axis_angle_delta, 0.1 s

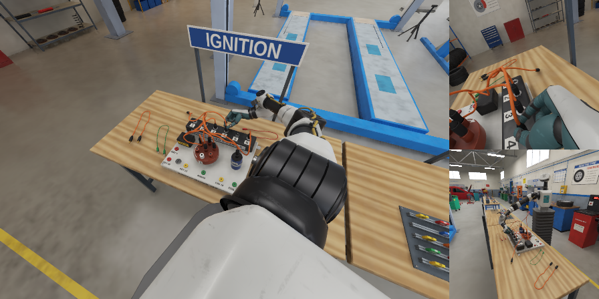R 380 -532 128, 21 79 -57, 97 -25 0, 0, tips 16 37 124, 17 59 125, 6 45 63, -10 42 56, -22 42 51. Base. Head -52 55. Camera 34 -64 736, 35 -45 -82, -79 -61 0

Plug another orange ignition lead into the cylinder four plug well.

position: -0.2 0.1 -0.7; rotation: -0.15 0.18 0.97 0.1; gripper: 0.0; thumb: 0.0 1.9 -0.7; index: 0.2 -2.0 -0.8; middle: 0.0 0.0 0.0; ring: 0.0 0.2 -0.1; little: 0.0 0.0 0.0
base: 0.0 0.0 0.0
